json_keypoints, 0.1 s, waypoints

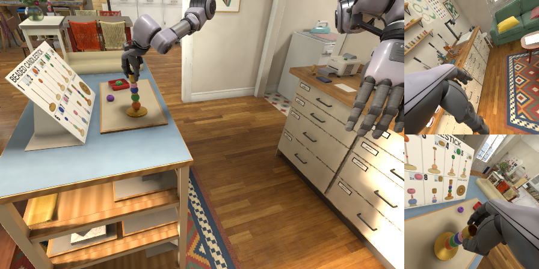R 458 -332 182, -1 0 -100, -22 -98 0, 31, tips 15 24 124, 23 71 126, 5 70 125, -12 43 56, -28 40 51. L 593 424 333, 0 0 -100, -100 0 0, 96, tips 15 12 123, 26 -105 124, 5 -106 125, -16 -106 122, -40 -102 103. Base. Camera 1092 346 542, -72 -38 -58, -51 86 6
{"right": {"points": [459.6, -332.1, 301.6, 464.1, -306.7, 181.6, 452.8, -356.8, 181.5], "thumb": [15.1, 24.0, 123.9], "index": [22.6, 70.8, 125.6], "middle": [5.0, 69.8, 125.2], "ring": [-11.8, 42.8, 56.3], "little": [-27.7, 40.0, 51.0]}, "left": {"points": [592.9, 424.5, 452.8, 534.9, 424.4, 332.9, 650.9, 424.4, 332.8], "thumb": [15.0, 12.0, 123.1], "index": [25.9, -105.4, 124.4], "middle": [5.0, -106.2, 125.3], "ring": [-16.1, -106.3, 121.7], "little": [-39.7, -102.0, 103.2]}, "base": [0.0, 0.0, 0.000]}

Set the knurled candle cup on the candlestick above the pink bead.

{"right": {"points": [457.7, -332.9, 302.0, 450.3, -304.8, 182.1, 464.4, -360.3, 181.9], "thumb": [15.1, 21.1, 123.9], "index": [22.6, 72.8, 125.6], "middle": [5.0, 73.0, 125.1], "ring": [-11.8, 42.0, 60.7], "little": [-27.8, 39.2, 54.7]}, "left": {"points": [592.7, 424.7, 452.2, 534.7, 424.7, 332.2, 650.7, 424.7, 332.2]}, "base": [0.3, 0.4, 0.000]}
